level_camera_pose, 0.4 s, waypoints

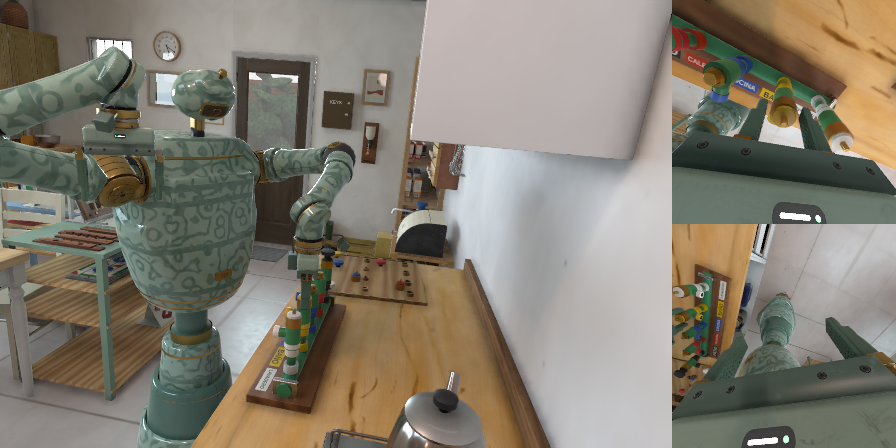R -382 177 758, 0 100 0, -90 0 -43, 110. L -39 432 906, 0 100 0, 8 0 -100, 45. Base. Camera 619, 2 26 97, 100 -8 0
R404544440500600500410500457110 L490608477500600500508500400045 B500500500

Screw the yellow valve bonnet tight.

L490608476500600500553500415045
